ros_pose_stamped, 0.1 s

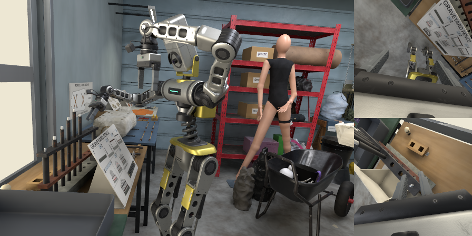R 457 -332 291, 57 38 -73, 30 -92 -24, 27. L 357 188 505, 0 0 -100, 0 -100 0, 110. Base. Camera 733 966 541, -55 -82 -17, -83 55 7
right_pose: {position: {x: 0.4566, y: -0.3320, z: 0.2905}, orientation: {x: -0.925, y: -0.105, z: -0.325, w: 0.168}}
right_gripper: {position: 0.0268}
left_pose: {position: {x: 0.3574, y: 0.1879, z: 0.5050}, orientation: {x: 1.000, y: 0.000, z: 0.000, w: 0.000}}
left_gripper: {position: 0.1100}
base: {forward: 0.0000, left: 0.0000, turn_left: 0.000}

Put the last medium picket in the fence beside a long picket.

right_pose: {position: {x: 0.4443, y: -0.3607, z: 0.2754}, orientation: {x: -0.949, y: -0.059, z: -0.266, w: 0.156}}
